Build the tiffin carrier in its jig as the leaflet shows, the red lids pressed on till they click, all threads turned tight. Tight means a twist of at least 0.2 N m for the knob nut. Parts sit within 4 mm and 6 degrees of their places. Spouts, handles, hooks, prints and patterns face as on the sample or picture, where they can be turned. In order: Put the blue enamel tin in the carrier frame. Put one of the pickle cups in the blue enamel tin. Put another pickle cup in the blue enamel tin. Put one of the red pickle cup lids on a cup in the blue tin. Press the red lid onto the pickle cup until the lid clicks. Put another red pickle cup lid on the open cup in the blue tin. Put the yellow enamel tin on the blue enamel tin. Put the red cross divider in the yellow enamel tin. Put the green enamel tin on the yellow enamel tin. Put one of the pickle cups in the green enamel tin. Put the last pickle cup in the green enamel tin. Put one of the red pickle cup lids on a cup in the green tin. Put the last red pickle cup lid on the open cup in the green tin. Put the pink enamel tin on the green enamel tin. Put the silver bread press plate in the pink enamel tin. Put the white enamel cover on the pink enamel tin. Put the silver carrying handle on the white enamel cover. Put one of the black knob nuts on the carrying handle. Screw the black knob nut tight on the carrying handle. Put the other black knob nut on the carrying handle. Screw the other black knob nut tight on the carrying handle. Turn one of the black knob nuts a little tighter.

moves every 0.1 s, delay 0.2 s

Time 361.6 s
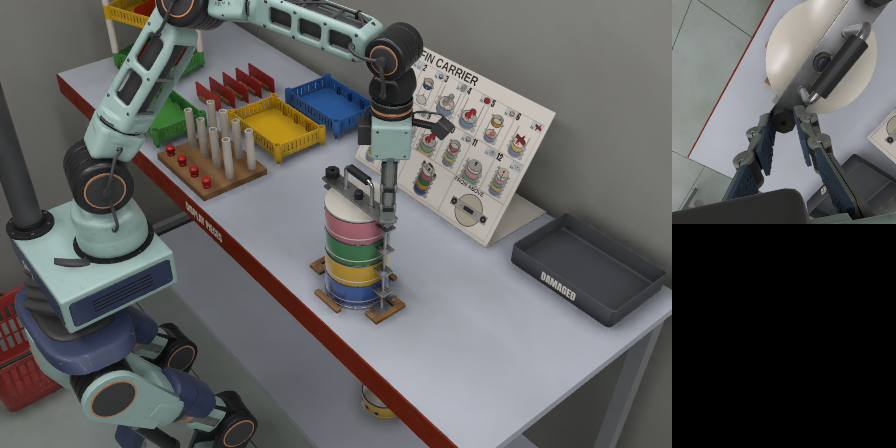C539 R521692498500600499505501600025e443618540

R499500499500500500510
R499500499500500500506
hold
R500500500
R500500500500491500500
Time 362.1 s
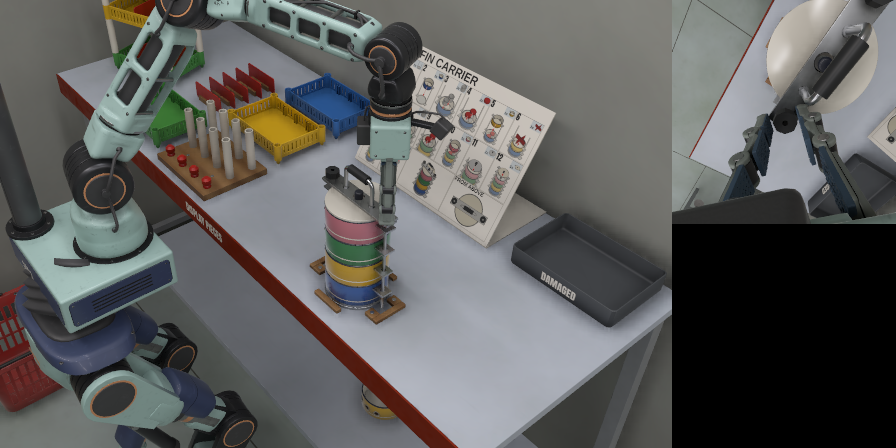C539 R521692498500600499505501600031e443618540

R500500500500471500500
R500500500500455500500
R500500500500449500500
R500500500500447500500
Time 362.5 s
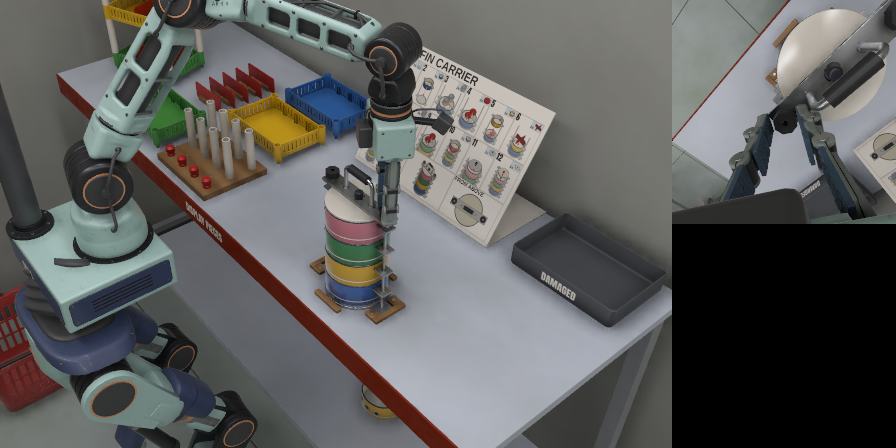C539 R521692498500600500477500597031e442618538

R500499500500447500500
R500499500500448499500
R500500500500448499500
R500500500500448500500
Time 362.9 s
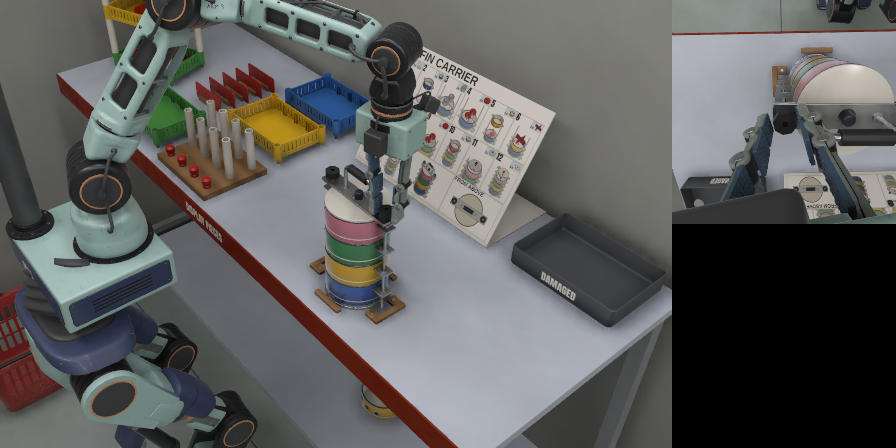C539 R521692498500600500410500544031e440615533

R500500500499448500500
R500500500499447500500
R499500500500448500500
R500500500500448500500
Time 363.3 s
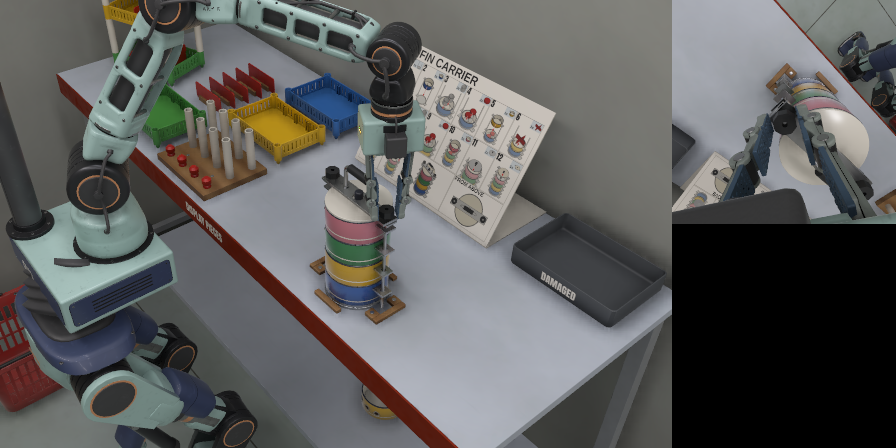C539 R521692498500600499403500477031e439614530

R500500500500448500500
R500500500500448500500
R500500500500448500500
R500499500500447500500
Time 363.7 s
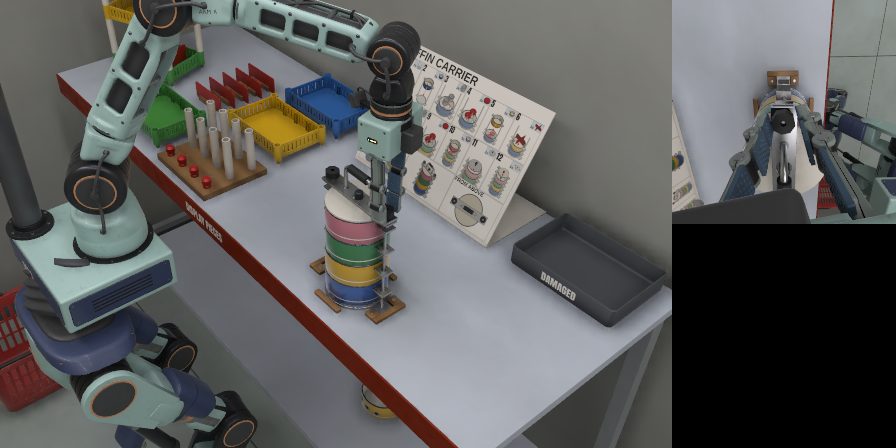C539 R521692498499600500456499410031e437613525

R500499500500447499500
R500500500500448499500
R500500499499448500500
R500500500499448500500
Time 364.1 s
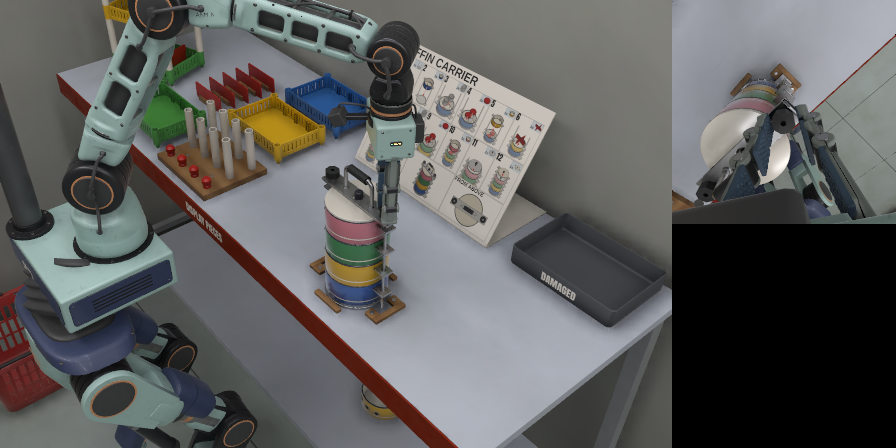C539 R521691498500600500523500403031e436613523

R500500500500447500500
R499500500500447500500
R500501500500447500500
R500500500499447500500
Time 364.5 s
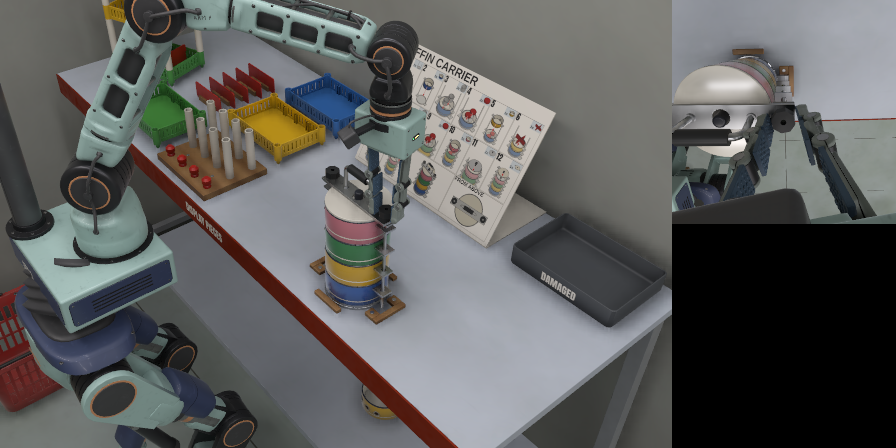C539 R521691498500600500585500447031e436612520

R500500500499448500500
R500500500500448500500
R500500500500448500500
R500500500500456500500
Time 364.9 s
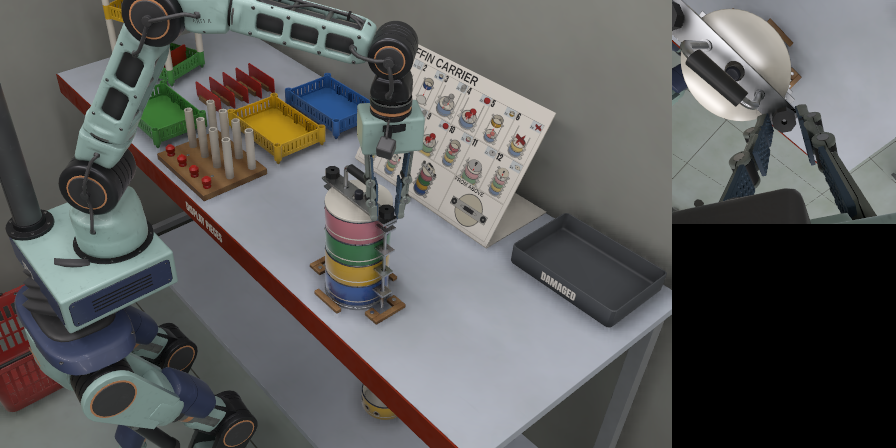C539 R521692498500600500597500523031e435612518

R500500500500477500500
R500500500500493500500
hold
hold
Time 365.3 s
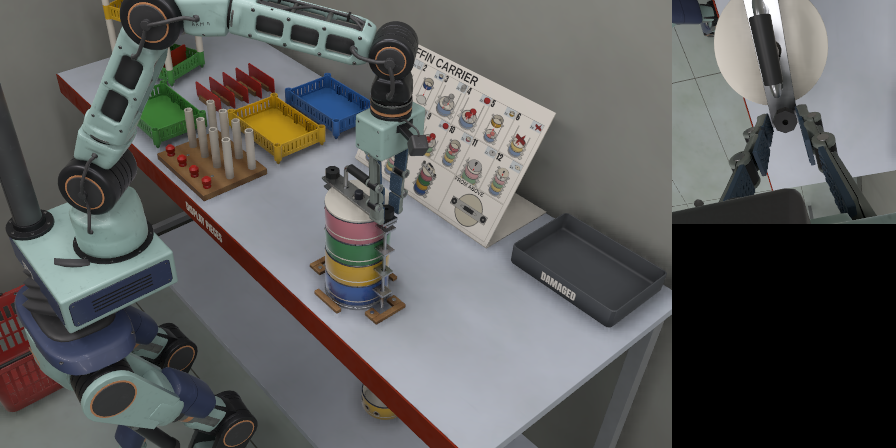C539 R521692497500600500574500567031e435612515

R500500500500500500469
hold
hold
hold
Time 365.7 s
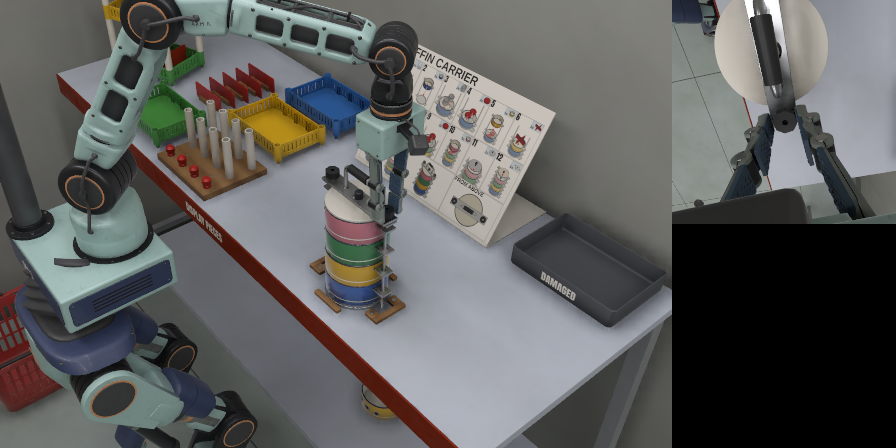C539 R521692498500600500574500568026e435612515

hold
hold
R499500499500509500500
R499500499500529500500
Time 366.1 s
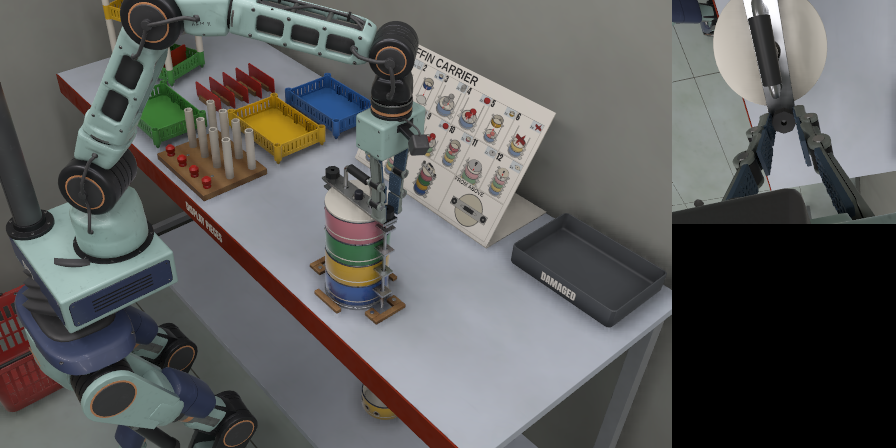C539 R521692498500600500574500568025e435612515

R499500499500545500500
R499500499500551500500
R500500499500553500500
R500500499500553500500
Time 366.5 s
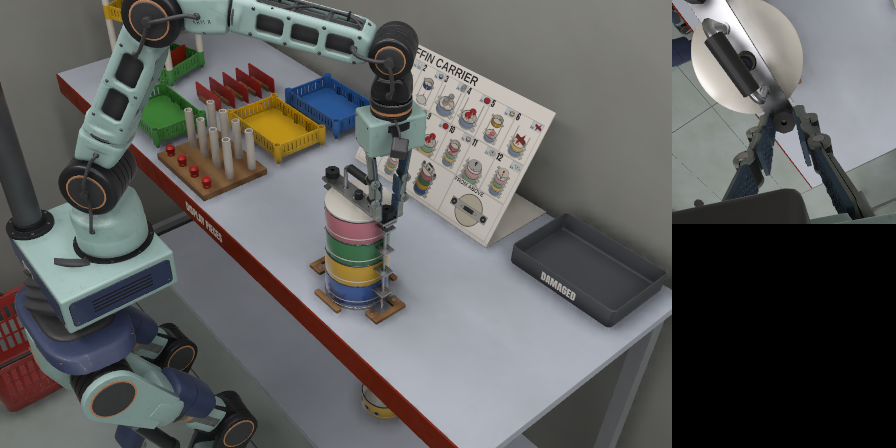C539 R521692498500600500599500517025e435612517

R500500499501553500500
R500500499501552500500
R500500499500552500500
R500500499500552500500
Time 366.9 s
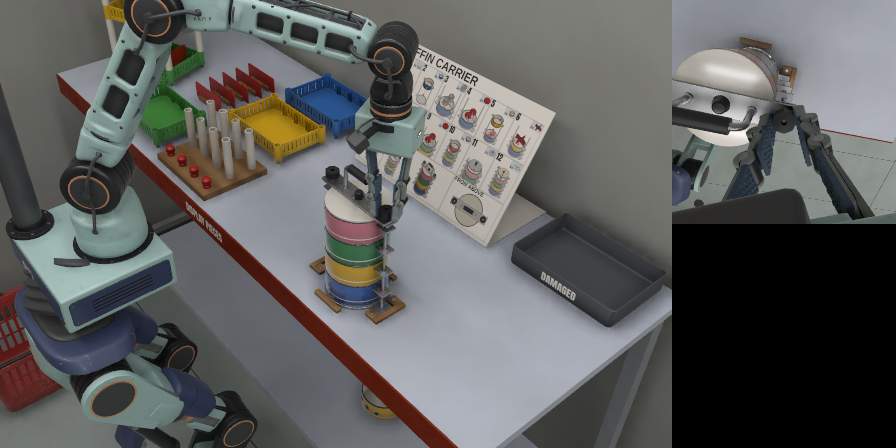C539 R521692498500600500587500450025e436612519

R500500499501552500500
R501500499501553500500
R501500499501553500500
R501500499501553500500
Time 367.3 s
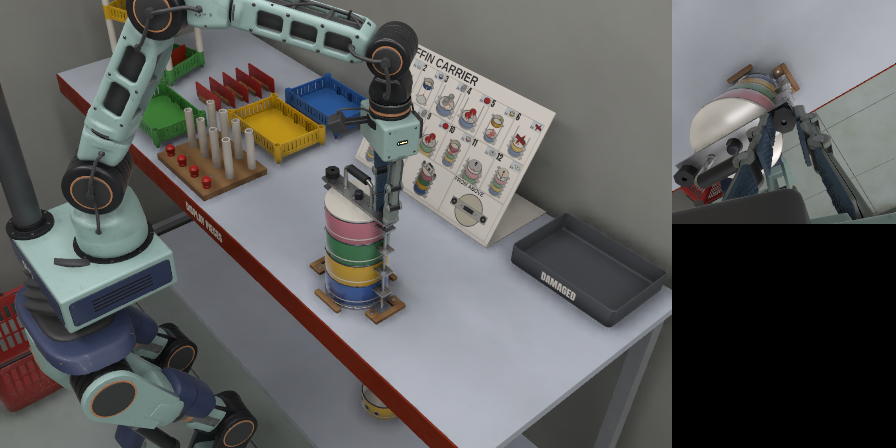C539 R521692498500600500527500404025e436612522

R501500499501553500500
R501500499501552500500e504502510
R501500498500552500500
R501500498500552500500
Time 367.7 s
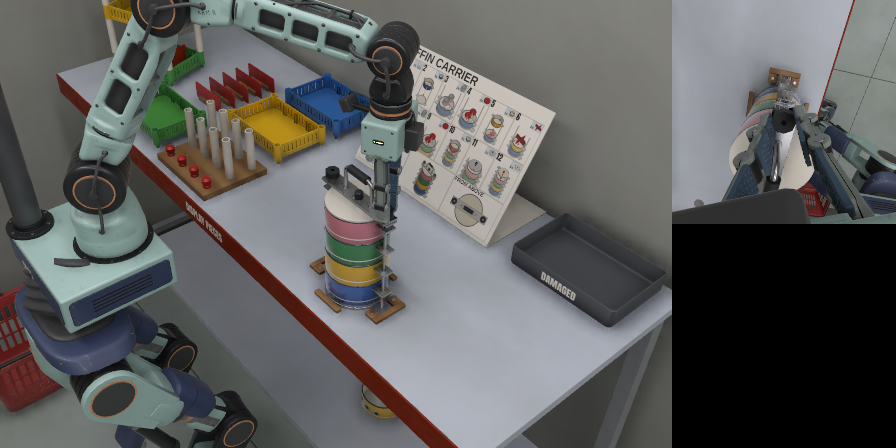C539 R521692498500600500442500418025e438613526

R500500498500553500500
R500500498500553500500
R500500498500553500500
R500500498500552500500
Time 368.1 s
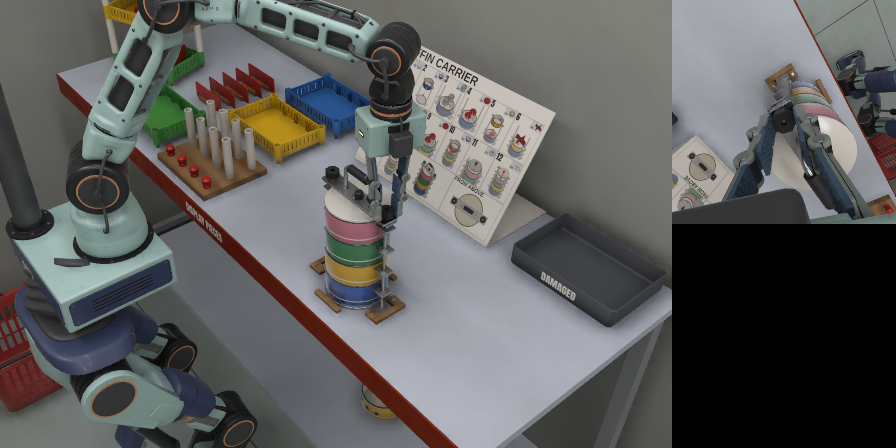C539 R521692498500600500404500473025e438614529

R500500498500553500500
R500500498500553501500
R500500499500552501500
R500500499500552501500
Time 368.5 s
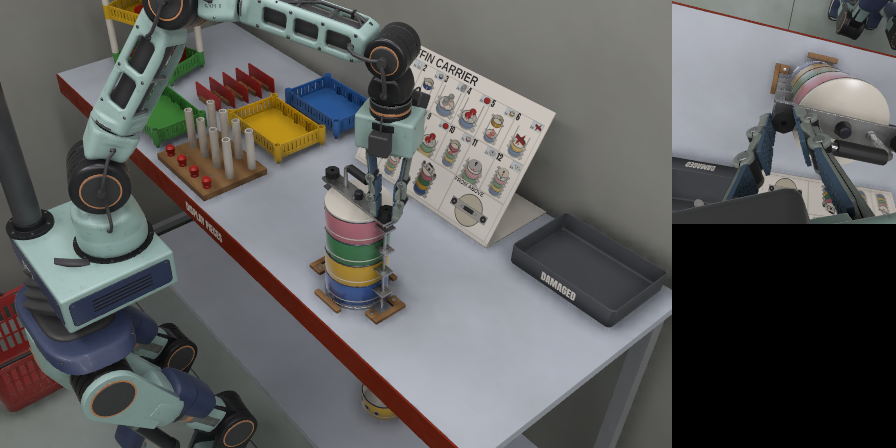C539 R521692498500600500418500558025e440615534

R500500499500552501500
R500500498501552500500
R500500499501544500500
R500500499500525500500
